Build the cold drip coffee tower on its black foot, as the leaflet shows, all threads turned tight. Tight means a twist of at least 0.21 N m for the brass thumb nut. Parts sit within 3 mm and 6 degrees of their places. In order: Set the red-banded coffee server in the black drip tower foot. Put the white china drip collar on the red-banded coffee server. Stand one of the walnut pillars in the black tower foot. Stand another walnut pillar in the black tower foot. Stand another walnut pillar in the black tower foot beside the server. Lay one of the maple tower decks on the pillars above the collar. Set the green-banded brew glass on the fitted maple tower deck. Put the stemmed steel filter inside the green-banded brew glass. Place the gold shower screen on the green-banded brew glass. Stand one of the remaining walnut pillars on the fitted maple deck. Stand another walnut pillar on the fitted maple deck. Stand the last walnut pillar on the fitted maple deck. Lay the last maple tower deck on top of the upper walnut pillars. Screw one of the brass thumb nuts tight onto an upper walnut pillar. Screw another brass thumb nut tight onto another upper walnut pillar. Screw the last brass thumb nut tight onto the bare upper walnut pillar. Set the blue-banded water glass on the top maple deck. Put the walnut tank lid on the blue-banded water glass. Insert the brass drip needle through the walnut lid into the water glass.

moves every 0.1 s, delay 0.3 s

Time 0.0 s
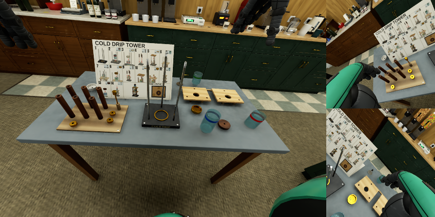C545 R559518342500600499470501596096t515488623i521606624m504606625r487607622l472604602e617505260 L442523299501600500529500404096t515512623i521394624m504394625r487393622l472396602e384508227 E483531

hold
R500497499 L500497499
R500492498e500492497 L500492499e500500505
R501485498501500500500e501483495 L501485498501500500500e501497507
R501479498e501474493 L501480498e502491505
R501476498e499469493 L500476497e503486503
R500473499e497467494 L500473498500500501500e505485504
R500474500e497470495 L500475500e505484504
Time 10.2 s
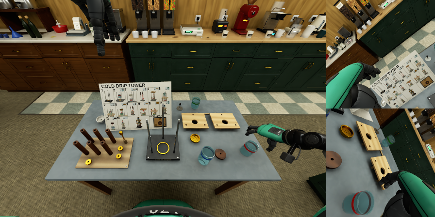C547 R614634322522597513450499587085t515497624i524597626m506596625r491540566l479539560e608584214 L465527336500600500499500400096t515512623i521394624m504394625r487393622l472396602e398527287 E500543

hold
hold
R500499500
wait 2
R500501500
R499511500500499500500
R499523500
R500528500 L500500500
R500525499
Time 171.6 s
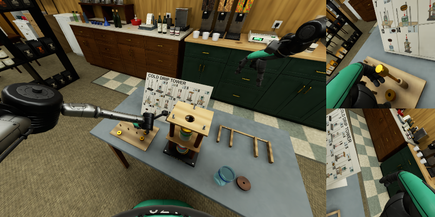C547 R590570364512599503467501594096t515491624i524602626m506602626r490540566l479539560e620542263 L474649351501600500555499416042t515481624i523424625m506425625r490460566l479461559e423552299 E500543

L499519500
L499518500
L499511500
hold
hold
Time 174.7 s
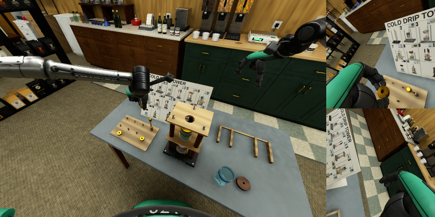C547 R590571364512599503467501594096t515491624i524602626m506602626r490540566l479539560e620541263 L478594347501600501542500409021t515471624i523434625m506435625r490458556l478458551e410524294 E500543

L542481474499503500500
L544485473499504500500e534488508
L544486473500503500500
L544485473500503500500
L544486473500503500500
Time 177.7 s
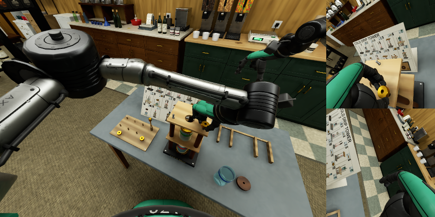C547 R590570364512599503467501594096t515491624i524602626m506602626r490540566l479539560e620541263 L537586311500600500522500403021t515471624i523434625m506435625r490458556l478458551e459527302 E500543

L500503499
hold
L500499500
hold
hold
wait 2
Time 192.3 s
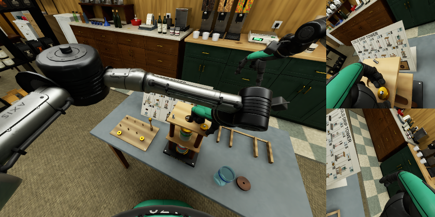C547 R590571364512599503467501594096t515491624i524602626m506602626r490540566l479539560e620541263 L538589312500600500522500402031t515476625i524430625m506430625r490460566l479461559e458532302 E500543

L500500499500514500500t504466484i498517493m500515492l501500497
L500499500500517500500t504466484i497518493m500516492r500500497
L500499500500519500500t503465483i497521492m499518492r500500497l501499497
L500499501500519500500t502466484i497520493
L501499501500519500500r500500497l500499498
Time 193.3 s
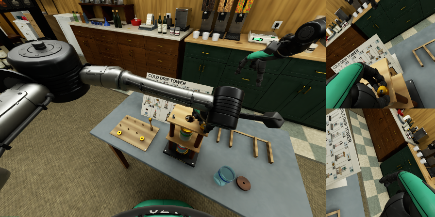C547 R590570364512599503467501594096t515491624i524602626m506602626r490540566l479539560e621541263 L537589311500600500473500404016t519468624i525437625m504438624r490460560l479460554e446531304 E500543

L501499500500519500500t497470487i497516494m500513494l500499499e484499499
L501499500500519500500t496471487r500499499
L501499500500518500500t496472488i498515495r500499499
L501499500500518500500
L501499500499519500500
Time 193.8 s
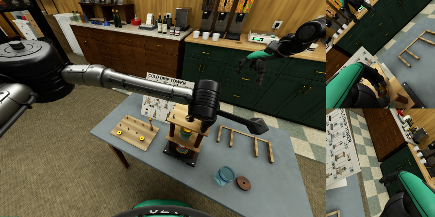C547 R590570364512599503467501594096t515491624i524602626m506602626r490540566l479539560e621541263 L537588312500600500441500419017t519469624i524436625m505437625r490458557l478459552e437531303 E500543

L501499500499519500500t494472488r499499500
L501499499500519499500t492472488m501512495e491499498
L501499499500519499500
L500499501500519500500t491472488i497513495
L500499501500519500500
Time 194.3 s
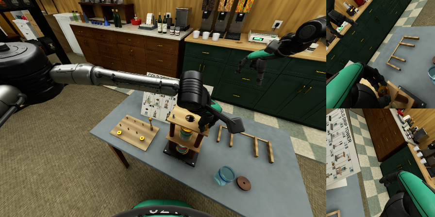C547 R590570364512599503467501594096t515491624i524602626m506602626r490540566l479539560e621541263 L537588312500600500418500443016t521469624i525436625m505438624r490458556l478458551e431532302 E500543

L499499502500519500500t490473488i498511496
L499499502499519500500
L499499502499519500500t487474489m501513494
L499499502500518500500
L500499502500514501500t485474488
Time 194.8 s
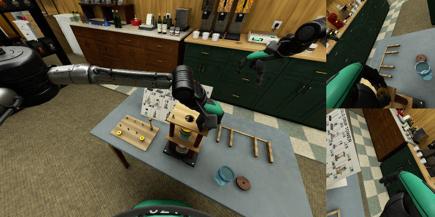C547 R590571364512599503467501594096t515491624i524602626m506602626r490540566l479539560e620541263 L538588312501600501403501475015t522468624i524439624m505437625r489457556l478458551e428534302 E500543

L500499502500510501500
L499499504500507500500t485474488i498507497
L499499506500506500500t487475489i499504499
L499499506500506500500
L500499506500506500500
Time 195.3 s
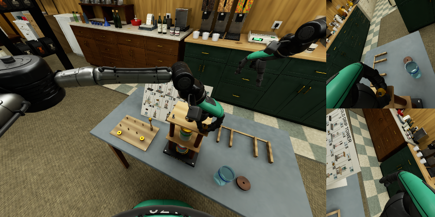C547 R590570364512599503467501594096t515491624i524602626m506602626r490540566l479539560e620541263 L538588311500600500400500502012t520467624i524443623m507436625r489457556l478458551e429538303 E500543

hold
Lt487478490i499503499m499513494
L500499507501501501500
Lt487479491
Li500503499
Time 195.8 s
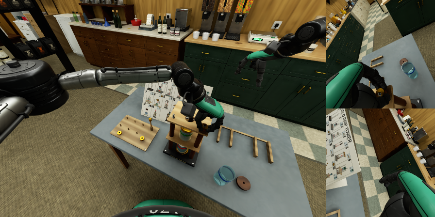C547 R590570364512599503467501594096t515491624i524602626m506602626r490540566l479539560e621541263 L538588311501600499401501512012t520466623i523442624m507436625r489457556l478458551e430540303 E500543

L500499507500499500500t495485495i500502499m499510496
L500499510500496500500t496495499i500501500m500503499e499494500
L500499513500490501500t499500500i500499500m500499500
L499500512501476501500t498501500i499499500
L499500509501467501500t496501500i499500500m500498500
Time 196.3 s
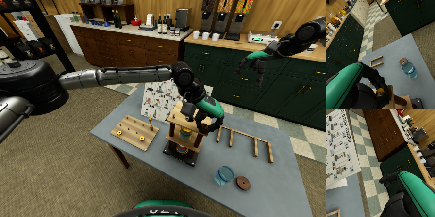C547 R590570364512599503467501594096t515491624i524602626m506602626r490540566l479539560e621541263 L538588311501600500401501511012t522466624i523442624m507436625r489457556l478458551e430540303 E500543

L499500507500476500500t494501499i499500499m500497500
L499500505500490500500t493504499i499497499m500494500r500501501l500501501
Lt490505499i500492500r500500503l500500503
Lt489505499i500491500m499497500r500501504l501502505
Lt492503500i501495501r501503505l501501503
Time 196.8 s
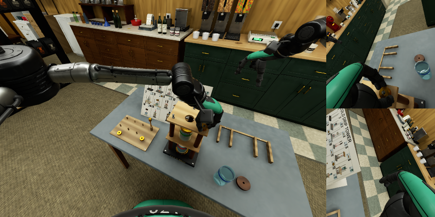C547 R590570364512599503467501594096t515491624i524602626m506602626r490540566l479539560e620541263 L538588313501600500403501475023t525473624i523437625m507433625r489457556l478458551e429533303 E500543

Lt498501501r501503504l501502505
L499501498r500502504
Lr500500502
Lr500500502l500500502
L500500500
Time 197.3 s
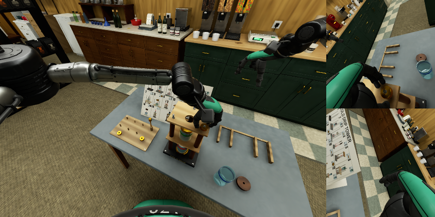C547 R590571364512599503467501594096t515491624i524602626m506602626r490540566l479539560e620541263 L538588314500600500403500474035t514479624i524428625m506429625r491461562l479461557e429533302 E500543

Lr500499502
hold
L500500498t500494500i500505500m500505500
L500500495500501500500t500488500i500511500m500511500
L500500495500504500500t500493500i500507500m500505500
L500499497500509500500t501490498i499504499m500504499r500500499l500500499
L500500498500513500500t503479492i498508497m499506496r500500497l501500497
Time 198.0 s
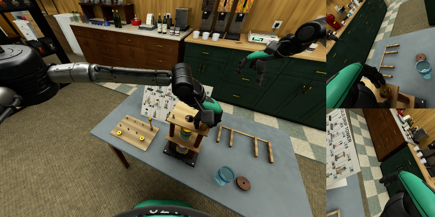C547 R590571364512599503467501594096t515491624i524602626m506602626r490540566l479539560e620541263 L537589313500600500403500474032t515477625i524430625m506430625r490460566l478461560e429533302 E500543

L501500499500515500500t505469486i498514494m499513493
L501499499500517500500t505467485i498516494m499513494r500500497
L501499499500518500500t504466484i498518493m500513494r500500497l501500497
L502498499500518500500
L502498499499518500500t501467484r500500497
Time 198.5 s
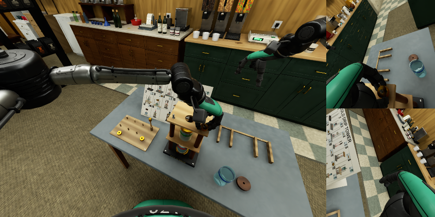C547 R590571364512599503467501594096t515491624i524602626m506602626r490540566l479539560e621541262 L537589312500600500400500491018t515469624i524435625m505437624r490460564l479461557e429535302 E500543

L502498498499518500500r500500497l500500498e508507501
L502498497500519500500
L501498497500516500500t496468485r499499497l500499498
L501498496500511500500
L501498496500508500500t492468485m501509496l500499499
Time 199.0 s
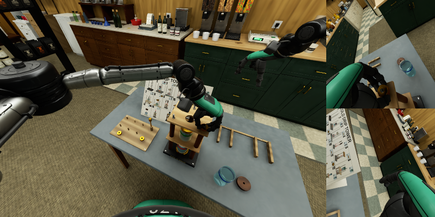C547 R590571364512599503467501594096t515491624i524602626m506602626r490540566l479539560e621541262 L537589312500600500403500524016t521468623i525435625m505439623r491460560l479461554e432540303 E500543

L500499498500499500500
Lt490468485m501508496r500499499l500499499
hold
L500499498t489468485r500498499l500499499
hold
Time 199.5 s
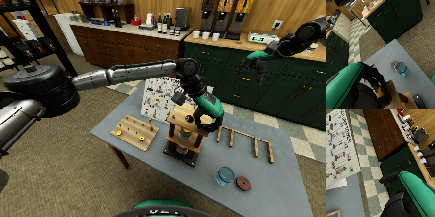C547 R590571364512599503467501594096t515491624i524602626m506602626r490540566l479539560e620541262 L537589313500600500407500538015t523468623i525435625m505441623r490459557l479459552e435542303 E500543

R500497499 Lt495476490i497514495m500506497
R500487499 Lt496492498i499505499m500502499r500501500
R500475499 L500498498t500501500i500499500m500499500
R500463499 L500497498t500501500
R499457499 L500495498t499502500i500499500m501498500
R499460499 L499485498500500500500t499502500i500498500m500497500
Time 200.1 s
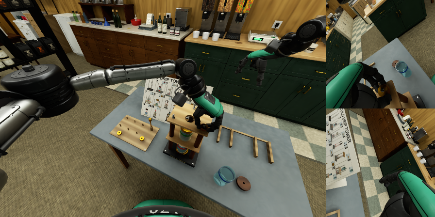C547 R590568364512599503467501594096t515491624i524602626m506602626r490540566l479539560e620541263 L537589313500600500407500536016t523468623i524434625m505440623r490458556l478458551e434542303 E500543

R499470499 L498473499500499500500t498506500i500494500m500494500r500500502l500501501
R500483499 L491465503500495500500t495511500i500491500m501488501r500500504l501502503
L482462507500492500500t494509500i499494500r500501503l501502506e481479497
L469472513500491500500t495506500i499498500r500501506l501502504e471483494
L458485517500491500500t496502500l500500502
